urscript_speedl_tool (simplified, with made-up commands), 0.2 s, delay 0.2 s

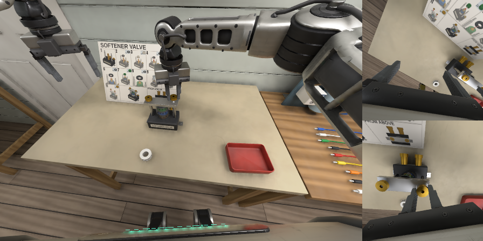R -30 303 378, 0 100 0, 98 0 19, 28. L -352 216 385, 0 100 0, 97 0 26, 110. Base. Head -3 50. Camera 475, 0 77 64, 100 0 0

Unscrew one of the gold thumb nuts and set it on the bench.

right: speedl(in_tool([0.001, 0.000, -0.034, 0.00, 0.00, 0.00]), a=5)
right: rq_move(255)
left: speedl(in_tool([-0.013, 0.048, 0.010, 0.00, 0.00, 0.17]), a=5)
left: rq_move(93)
set_base([0.000, 0.000, 0.00])
set_head([0.00, 0.00])
